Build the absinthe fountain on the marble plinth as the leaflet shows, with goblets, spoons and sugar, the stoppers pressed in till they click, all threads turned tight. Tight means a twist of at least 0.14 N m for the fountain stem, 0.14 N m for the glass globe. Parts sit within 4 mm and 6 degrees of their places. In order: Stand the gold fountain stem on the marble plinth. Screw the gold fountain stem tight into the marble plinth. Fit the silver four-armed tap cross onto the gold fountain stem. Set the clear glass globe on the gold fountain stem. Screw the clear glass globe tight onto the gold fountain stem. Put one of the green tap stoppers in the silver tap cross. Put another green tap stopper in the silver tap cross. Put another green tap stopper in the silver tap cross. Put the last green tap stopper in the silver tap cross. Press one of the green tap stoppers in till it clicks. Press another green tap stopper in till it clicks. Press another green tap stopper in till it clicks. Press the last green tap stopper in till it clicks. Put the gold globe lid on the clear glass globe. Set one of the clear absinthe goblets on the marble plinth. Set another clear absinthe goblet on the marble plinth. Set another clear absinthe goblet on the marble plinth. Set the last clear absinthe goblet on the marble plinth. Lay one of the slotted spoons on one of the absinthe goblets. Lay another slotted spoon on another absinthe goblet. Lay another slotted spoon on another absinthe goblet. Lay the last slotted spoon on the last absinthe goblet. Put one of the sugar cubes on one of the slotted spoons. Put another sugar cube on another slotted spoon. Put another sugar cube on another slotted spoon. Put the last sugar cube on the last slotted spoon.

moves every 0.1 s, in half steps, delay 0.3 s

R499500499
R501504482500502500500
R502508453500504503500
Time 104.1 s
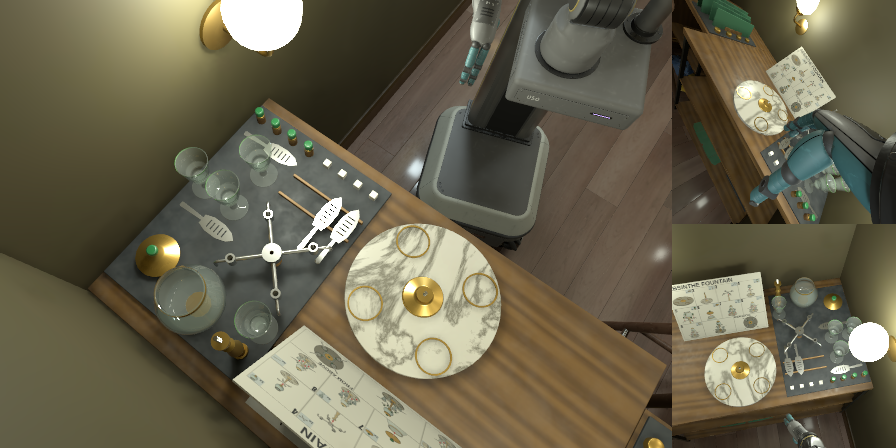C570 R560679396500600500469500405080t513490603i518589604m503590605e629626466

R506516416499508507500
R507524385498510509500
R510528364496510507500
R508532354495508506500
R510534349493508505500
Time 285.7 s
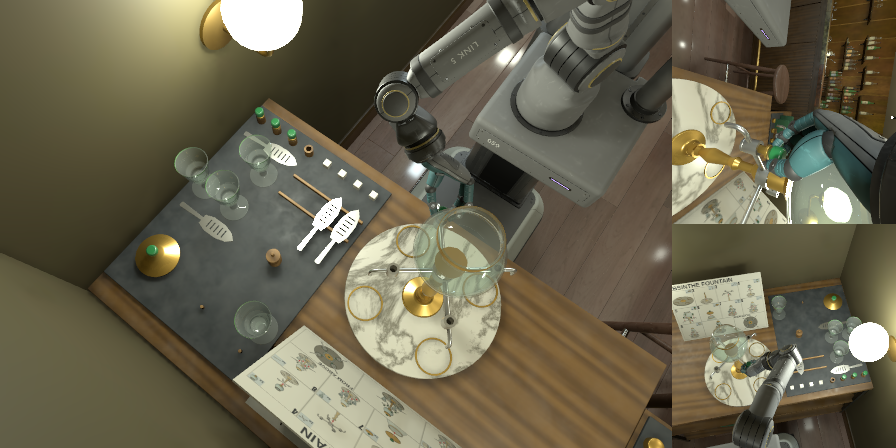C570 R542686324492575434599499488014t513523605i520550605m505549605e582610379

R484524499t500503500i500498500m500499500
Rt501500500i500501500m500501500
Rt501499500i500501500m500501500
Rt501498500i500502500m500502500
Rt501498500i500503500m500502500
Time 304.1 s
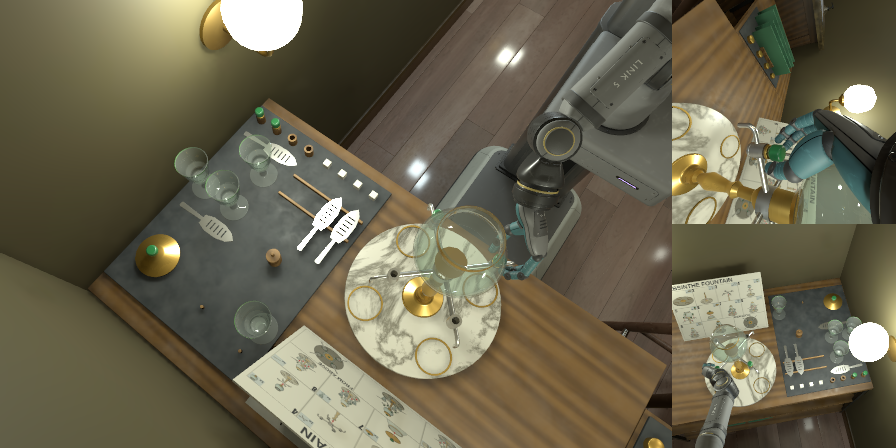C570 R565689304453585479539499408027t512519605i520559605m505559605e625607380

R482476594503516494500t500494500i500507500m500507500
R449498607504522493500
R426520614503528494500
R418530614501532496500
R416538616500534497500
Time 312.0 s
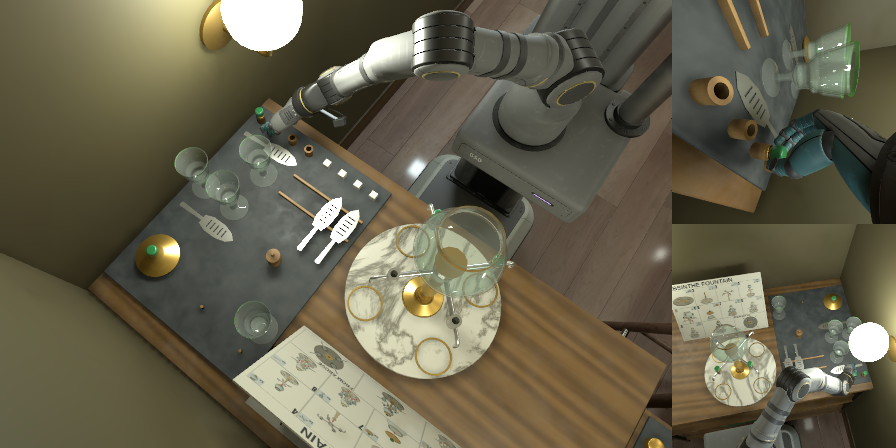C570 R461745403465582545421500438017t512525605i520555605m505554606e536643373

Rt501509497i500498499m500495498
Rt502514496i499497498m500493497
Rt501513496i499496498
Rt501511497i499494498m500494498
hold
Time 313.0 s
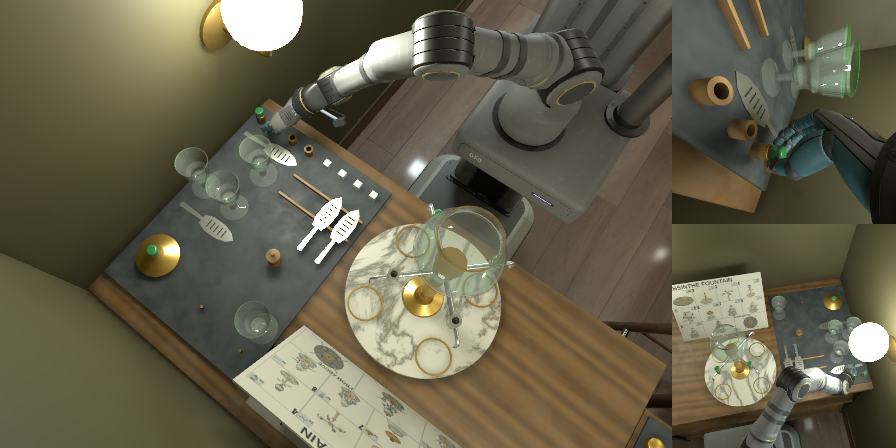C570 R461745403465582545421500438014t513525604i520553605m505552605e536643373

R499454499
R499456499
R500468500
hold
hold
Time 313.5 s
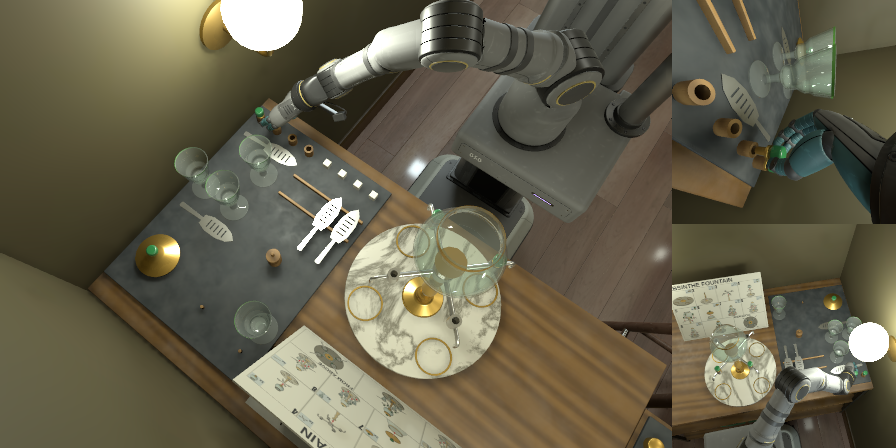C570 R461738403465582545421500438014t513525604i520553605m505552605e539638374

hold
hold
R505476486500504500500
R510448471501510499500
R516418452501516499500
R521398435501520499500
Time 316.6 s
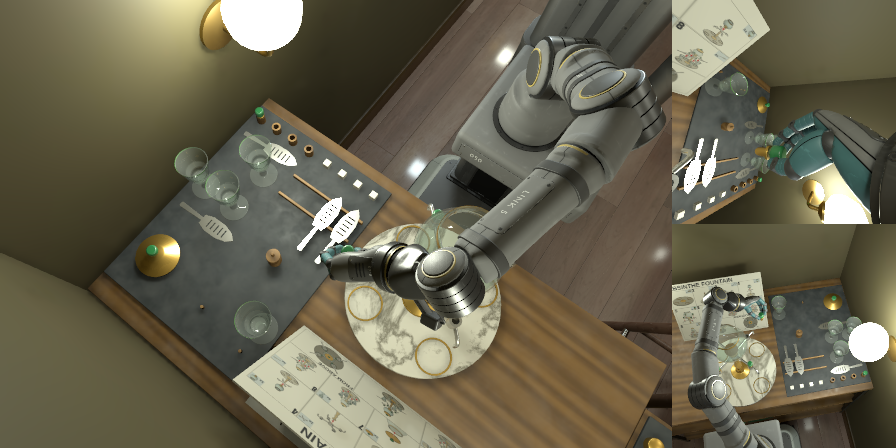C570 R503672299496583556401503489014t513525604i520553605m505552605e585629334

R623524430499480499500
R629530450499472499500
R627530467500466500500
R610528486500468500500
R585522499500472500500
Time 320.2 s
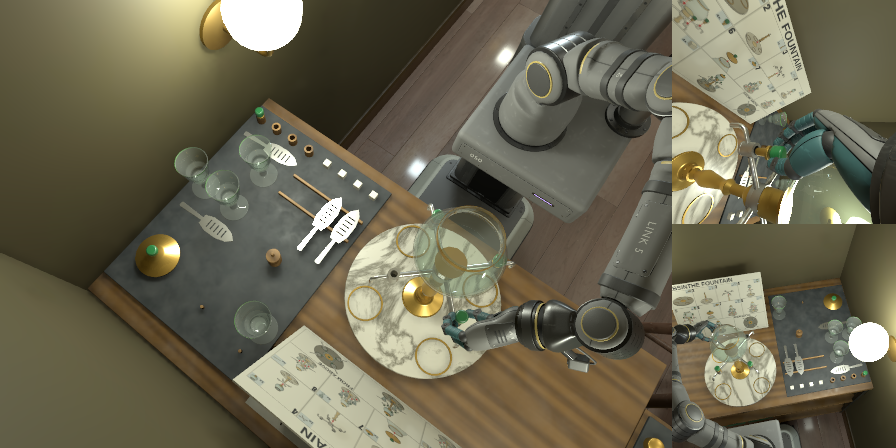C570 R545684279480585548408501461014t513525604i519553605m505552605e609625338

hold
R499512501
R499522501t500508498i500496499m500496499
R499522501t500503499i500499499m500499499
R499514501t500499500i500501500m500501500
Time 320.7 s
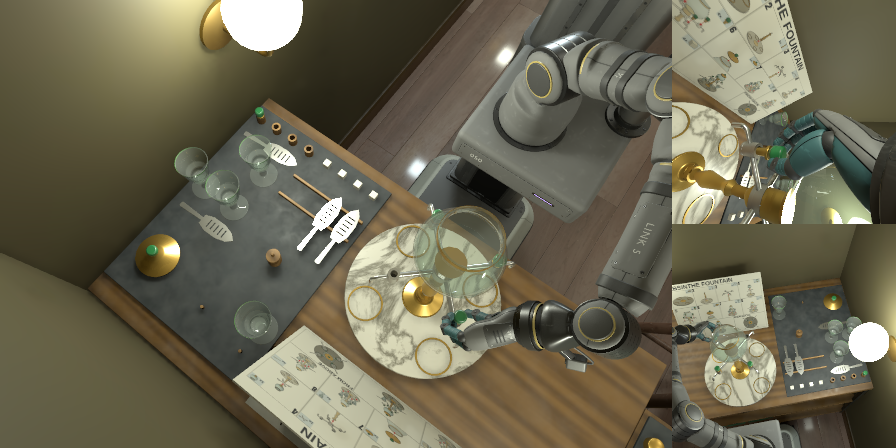C570 R545685279480585548408501461014t512525604i519552605m505552605e609625338

Rt500499500i500501500m500501500
Rt500498500i500502500m500502500
Rt500498500i499502500m500502500
Rt500495500i499505500m500506500
Rt500497500i500504500
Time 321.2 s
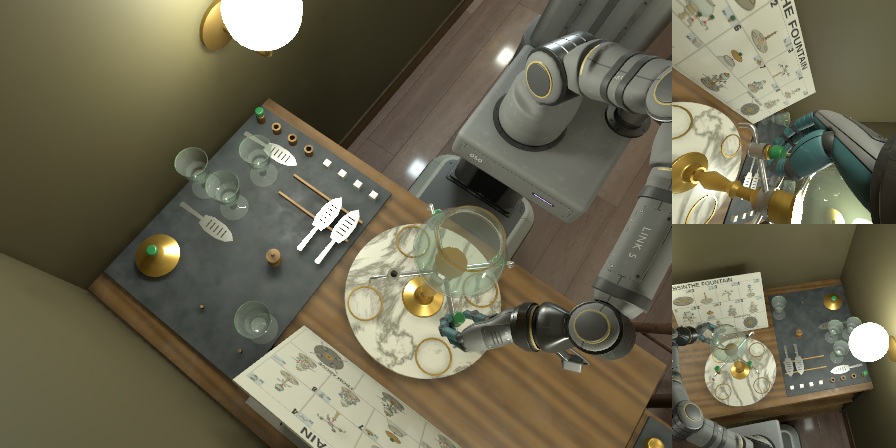C570 R545689279480585548408501461017t512524604i520554605m505553606e610626337

hold
hold
hold
hold
R506480481
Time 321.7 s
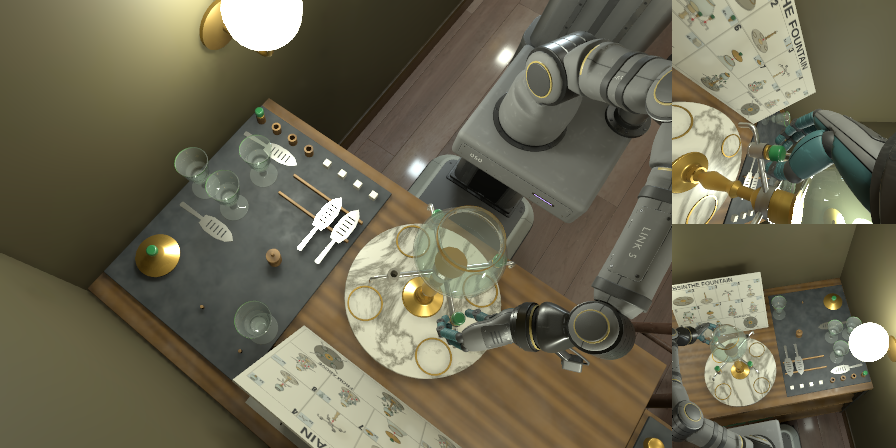C570 R545689279480585548408501461027t512520604i520559605m505559606e610626337

R510460463499500499500
R495438449493498493500
R468428449487498485500t501498500i500502500m500502499
R426430471478500477500t501493500i500507500m500506499
R391440498472506472500
R370452530469514469500
R364462555469524472500t500498500
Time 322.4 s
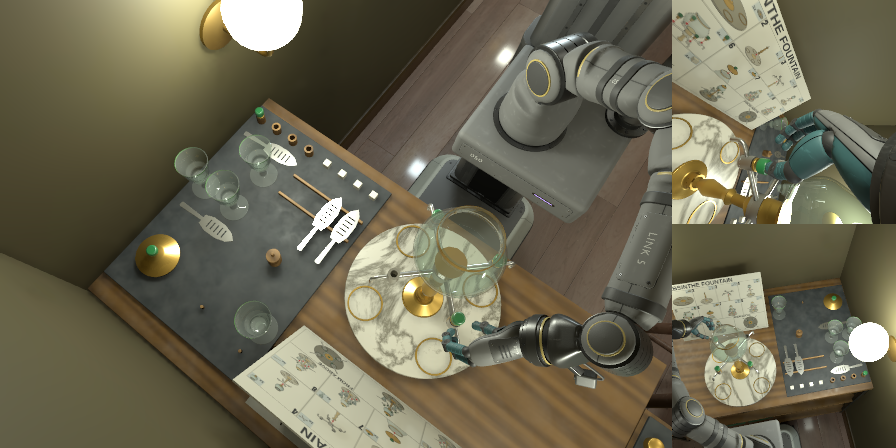C570 R546682273481586547408502460027t512520604i520559605m505559606e606627335

R371474574471532476500
R381484589474540481500
R393496600477544487500
R405506608478546491500
R414518616481548494500
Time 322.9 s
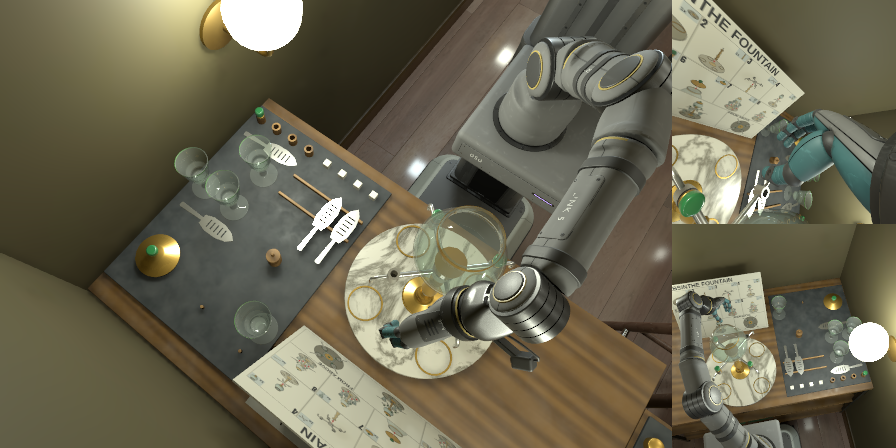C570 R522672277504596528406513469040t513513604i520566605m505565605e590623338

R422524621484550497500
R428532624487550499500
R435538625489550501500
R441544627492552503500e492492515
R445548629493552505500e493496510
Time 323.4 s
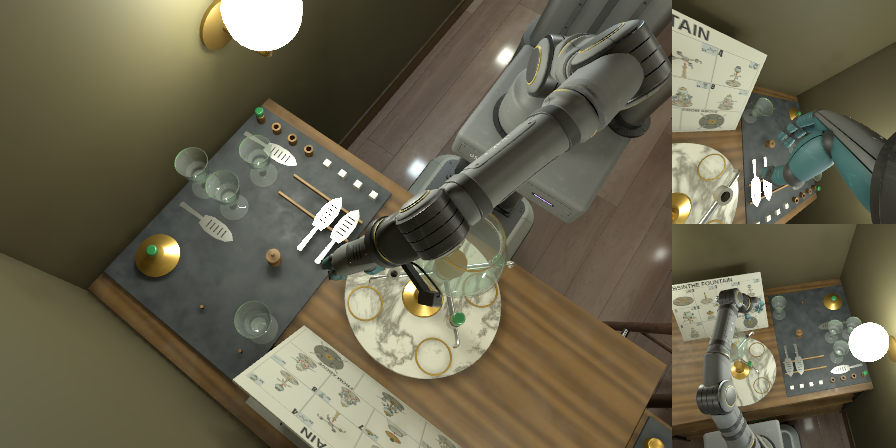C570 R503673298517598510401517498040t513513604i520566605m505565605e583618345

R450552630492552506500e490500505
R451556631493550507500
R454560631493550507500
R457562631495550509500
R460566628495550512500
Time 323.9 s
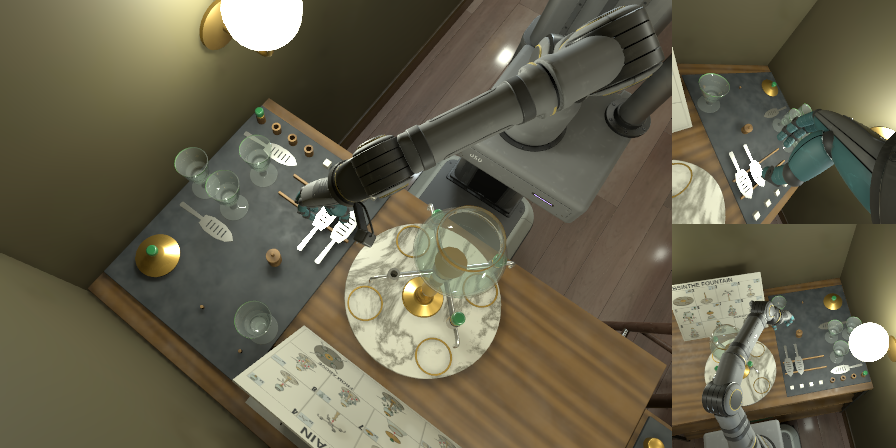C570 R492682323516599497406516531040t513513604i520566605m505565605e580616349

R461566627496552513500
R462568625496550513500
R462568622496550513500
R462570619495550514500
R463568615497550516500
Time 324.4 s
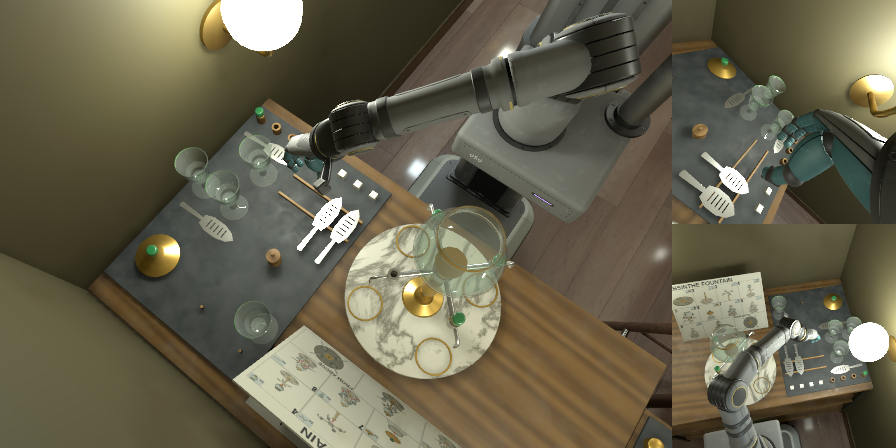C570 R483695349507599488422513561040t513513604i520566605m505565605e575619348

R464568611498550517500
R464566608498548520500
R464566602498548520500
R462564598497546521500
R462560592498546523500
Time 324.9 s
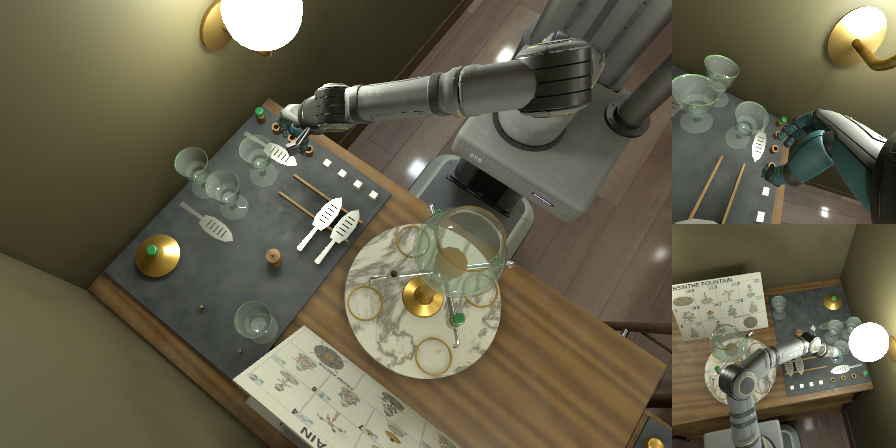C570 R476707370494599485444509582040t513513604i520566605m505565605e564626345

R462558587500546524500
R461554581501546525500
R460550574503544527500
R459546569503544530500
R462542560504540528500
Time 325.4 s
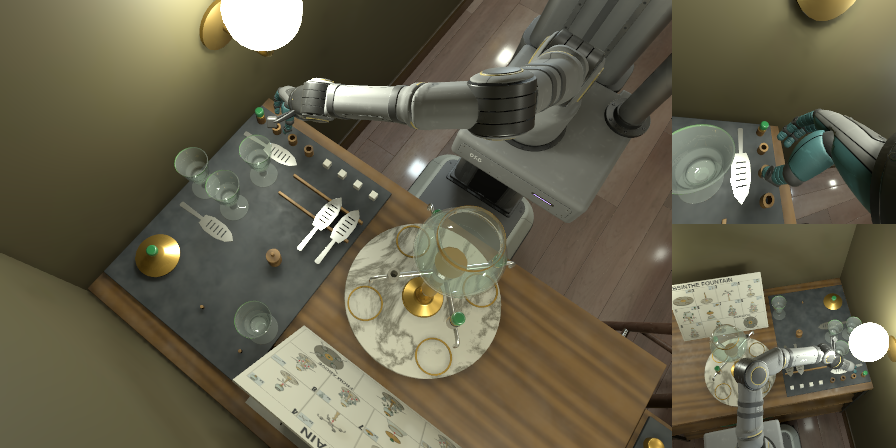C570 R467721392474596489476504597040t513513604i520566605m505565605e552639344

R465534547503534524500
R473524535502526518500
R484514521502516513500
R491508510
R496504504502504504500
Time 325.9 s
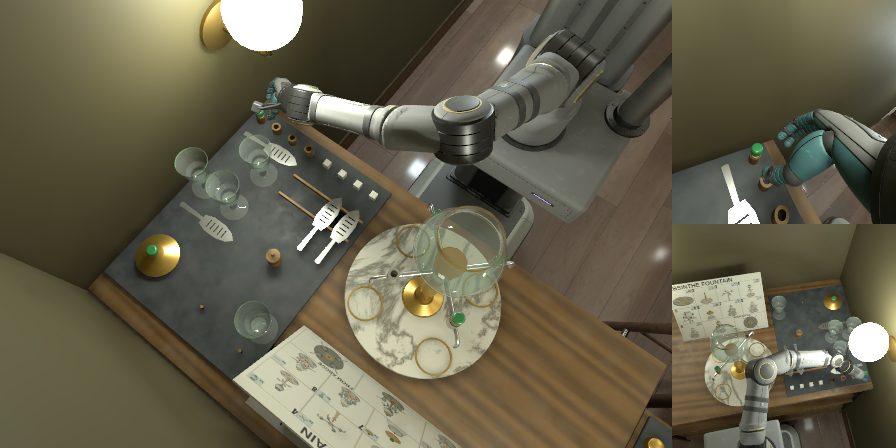C570 R459730406455589502505500600040t513513604i520566605m505565605e544657345

hold
hold
hold
hold
hold
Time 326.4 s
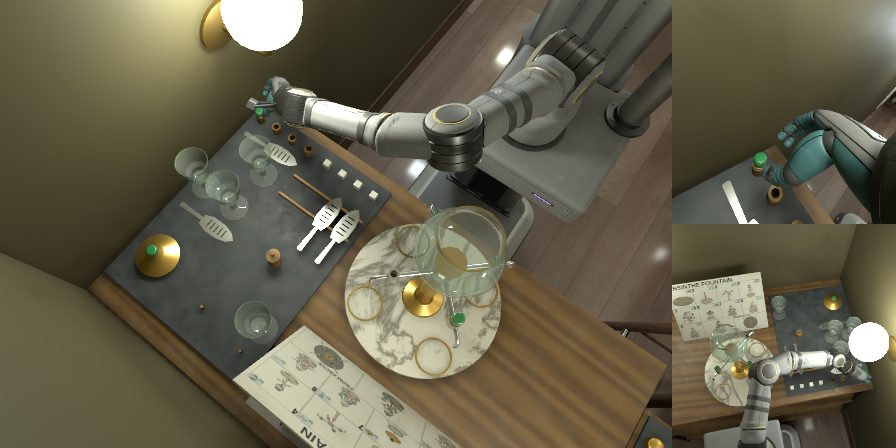C570 R456732409450587506512500599040t513513604i520566605m505565605e542662345

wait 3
R501498499
hold
hold
R501500499
hold
hold
R492514506
R484530512
R479538514
R479540511
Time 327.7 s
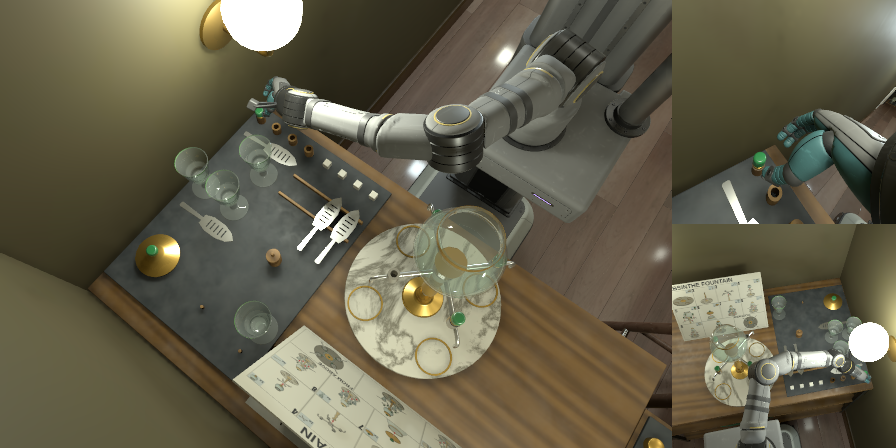C570 R457732409450587506512500599040t513513604i520566605m505565605e542662345

R482536508
R485534505
R487532502
R489530501
R493522502
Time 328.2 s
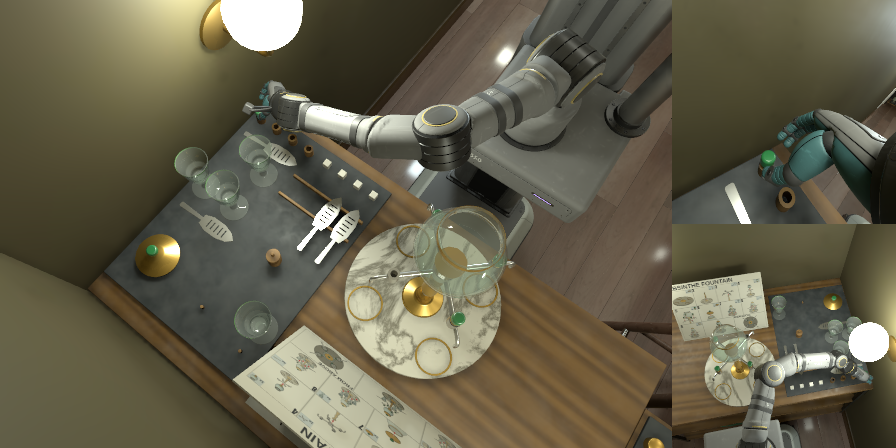C570 R453740411450587506513500599040t513513604i520566605m505565605e539668349

hold
hold
Rt500503500i500497500m500498500
Rt500506500i500495500m500496500
hold
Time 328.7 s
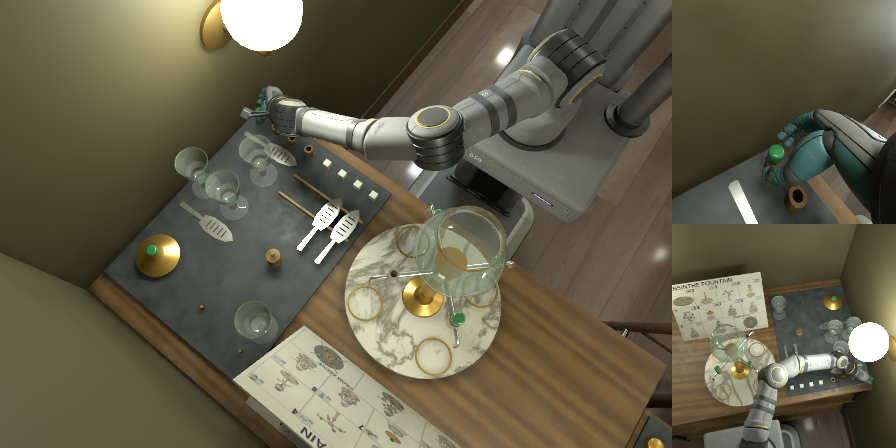C570 R451744412450587506513500599040t513513604i520566605m505565605e538673351

Rt500505500i500495500m500496500
Rt500504500i500495500m500496500
Rt500504500i500495500m500496501
Rt500504500i500495500m501496501
Rt500504500i500495500m501495500
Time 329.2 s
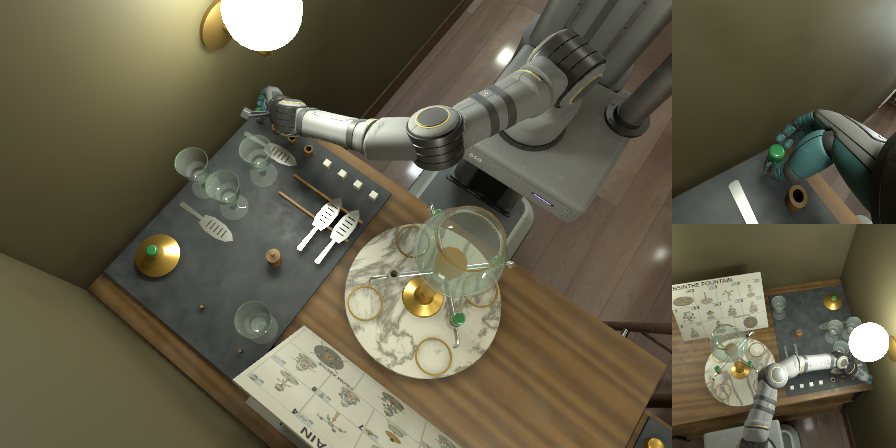C570 R451744412450587506512500599029t513519605i520560605m505561605e538673351

Rt500504500i500495500m500494500
Rt500504500i500495500m500494500
Rt500499500i500499500m500495500
Rt500503499i500498499m500498499
Rt500511497i499495498m500497498
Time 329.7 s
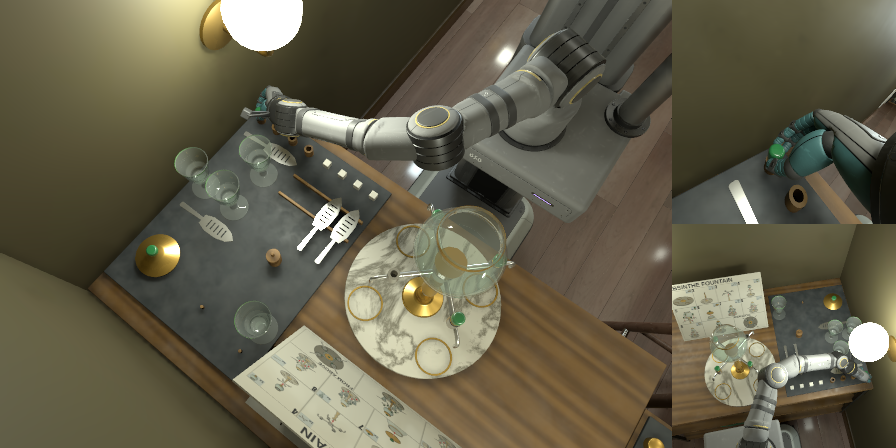C570 R451744412450587506512500599017t513524605i520553606m505553606e538673351

Rt501517495i499493498m499495497
Rt501513497i499495499m499495498
Rt501512497i499494498
Rt501511497m500495498
hold
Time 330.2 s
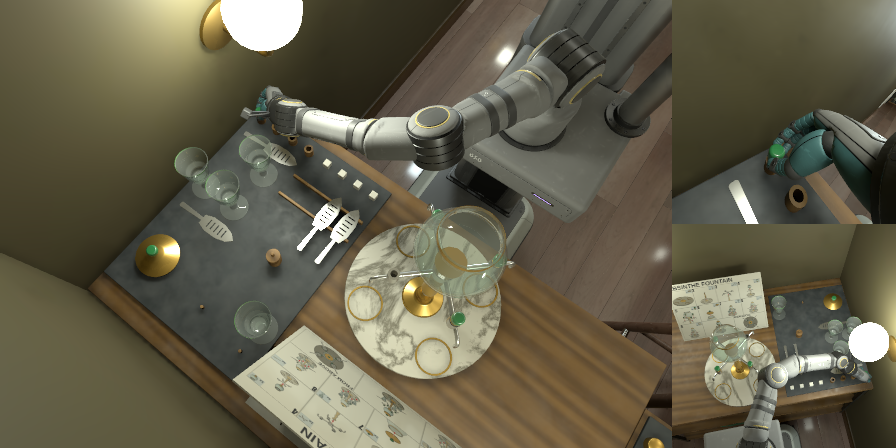C570 R451744412450587506512500599014t513525604i520552605m505552605e538673351

hold
R500486500
R500474500
R500462500
R500458500
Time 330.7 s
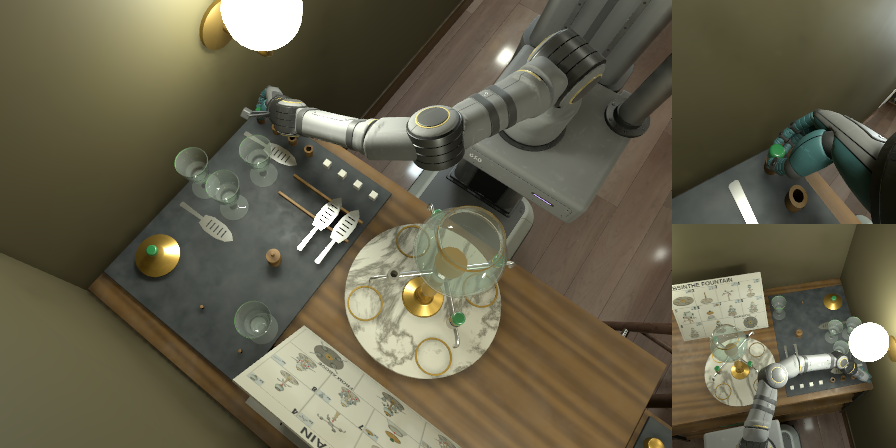C570 R451744412450587506512500599014t513525604i520552605m505552605e538673351

R500454500
R499456499
R500468500
hold
hold
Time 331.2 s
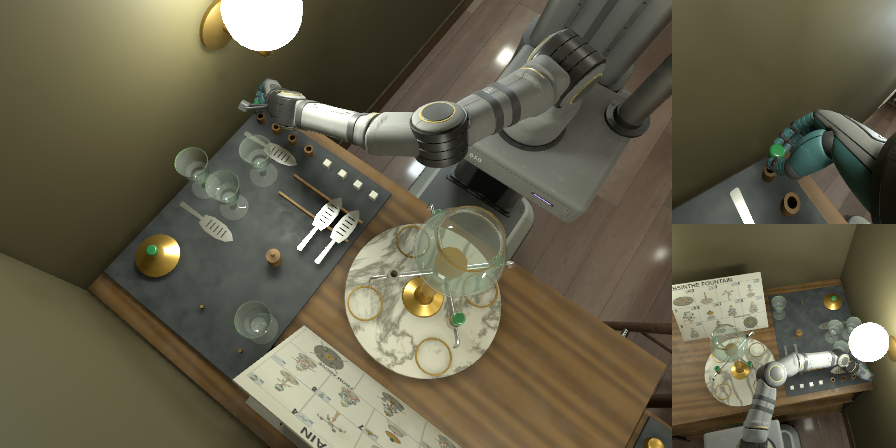C570 R451738412450586506512500599014t513525604i520552605m505552605e538668350

hold
hold
R509502490500490500500
R519506476503480500500
R531510463503468500500
R539514454504458501500
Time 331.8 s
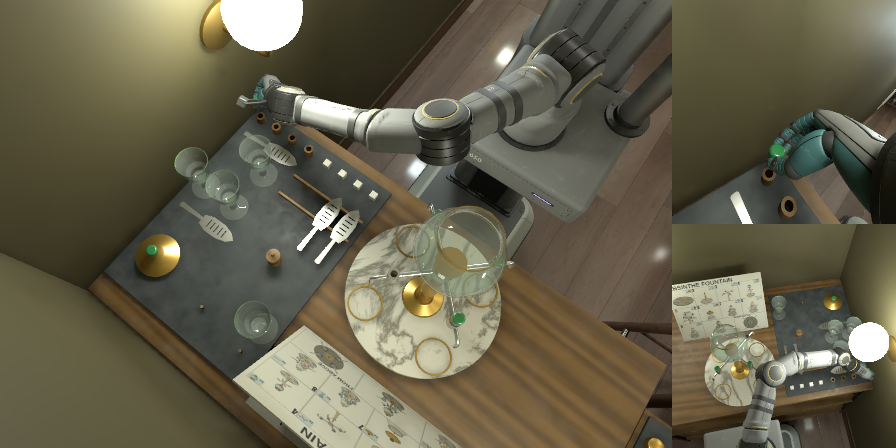C570 R451734412450587506512500599014t513525604i520552605m505552605e539666350

R543514450504452501500t502513496i499493498
R546514447504450501500t502514495i499492497m500494497
R545512444504450501500t502516495i499491497m500493497
R544512443503450503500
R543510444503450503500
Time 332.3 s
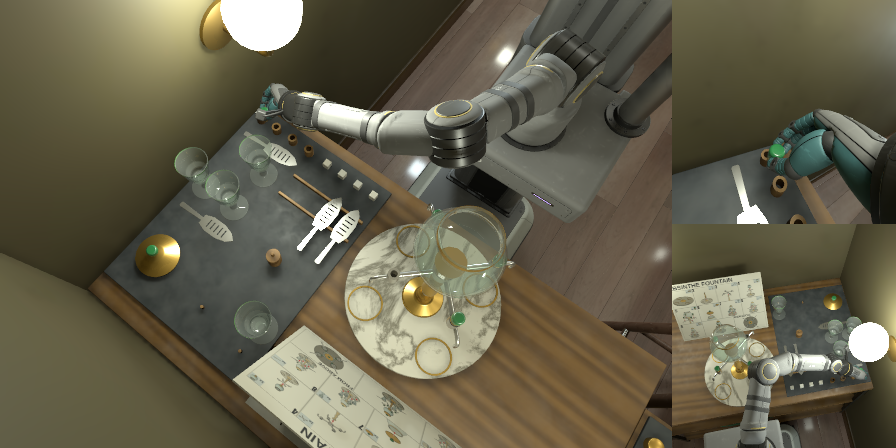C570 R457736405449586497491498600014t513525604i520552605m505552605e543658345

R541508443503448503500
R540504441501448501500
R540502441500448503500
R537500442500448503500
R538498443500448503500
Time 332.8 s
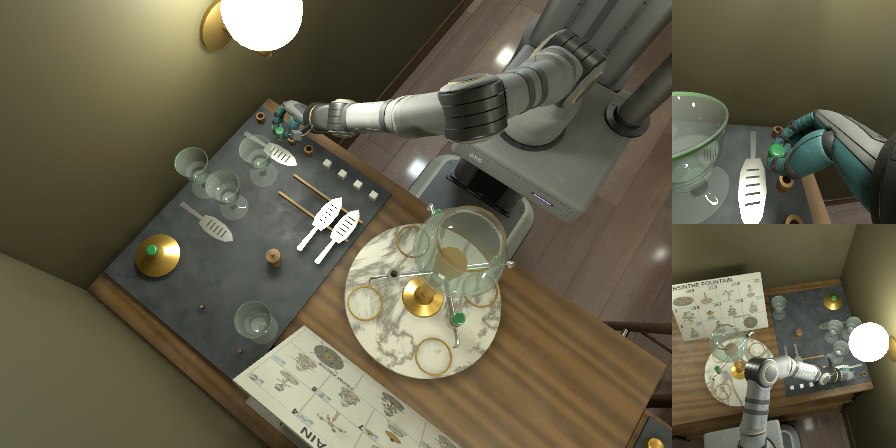C570 R465739393452586483457494590014t513525604i520552605m506552605e546645348

R535496443499450501500
R535494443500450500500
R534492445500448500500e505478521
R534490445500448500500
R533488443499448501500
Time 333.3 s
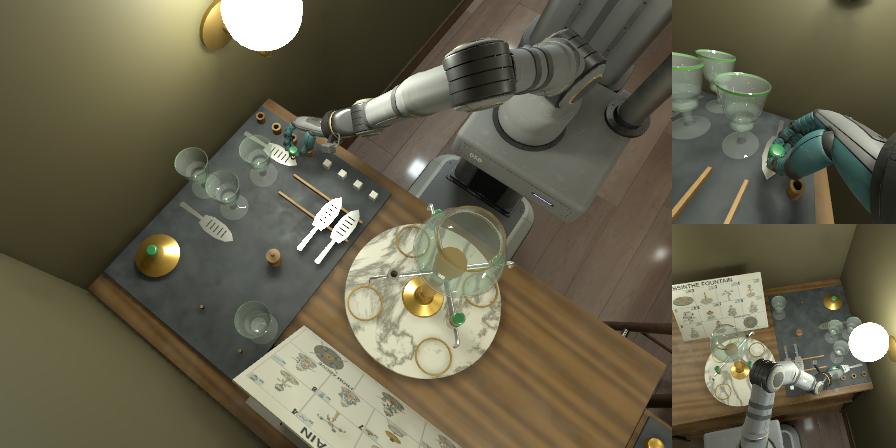C570 R473739381459585467428493569014t513525604i520552605m506552605e546636355

R533484443499448501500
R531480442500448500500
R531478442500450500500
R530474441499450499500
R528472442499450499500
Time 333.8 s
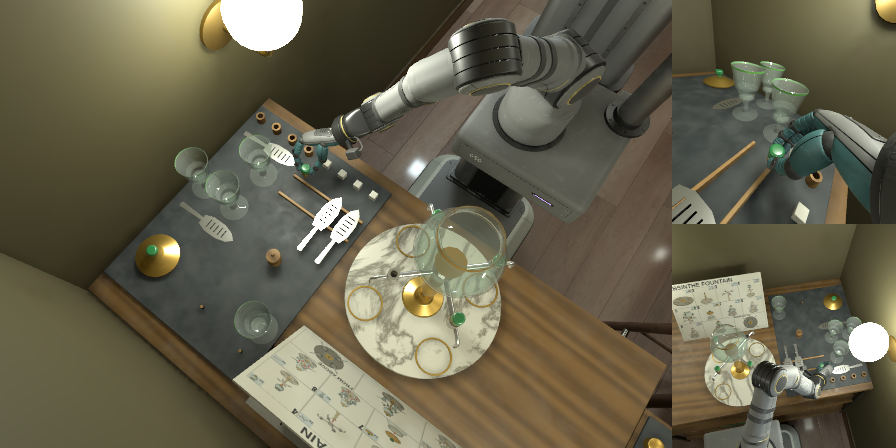C570 R480737371471585456410492543014t513525604i520552605m506552605e547632359

R527466443499448499500
R527464441501448499500
R525460439501448499500t503516495
R525456439501448499500e521476503
R525452439501448499500
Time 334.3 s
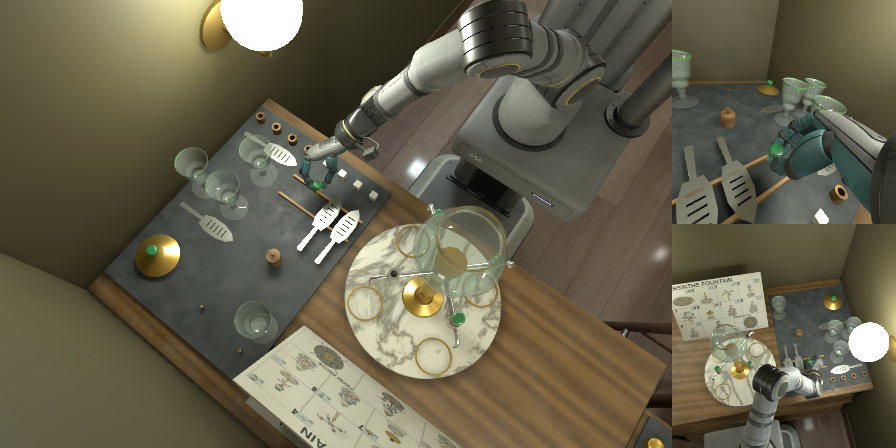C570 R487732357490585449400492506014t513525604i520552605m506552605e550627363

R527448438500448497500
R525444436501450499500
R525442436503450497500
R527436435503448497500
R527434435503448497500
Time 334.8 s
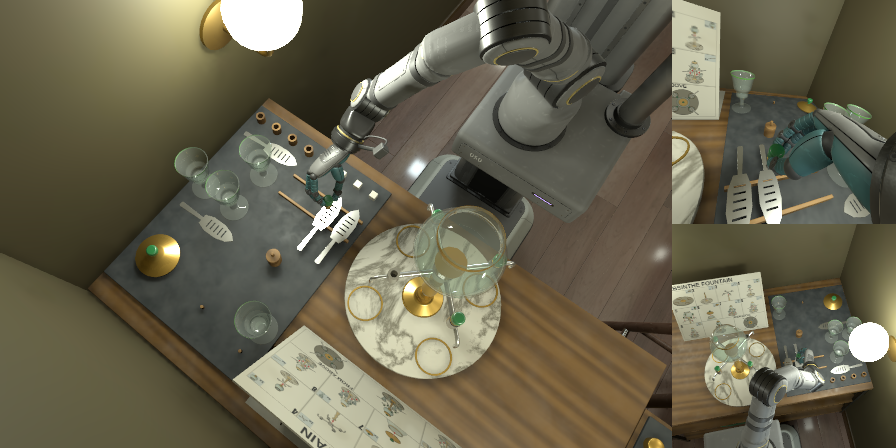C570 R493723345510586449405493470014t514525604i520552605m506551605e554622364

R528430434503448497500
R528428431503450497500
R532426429503450497500
R533424428501450499500
R535424426503448500500
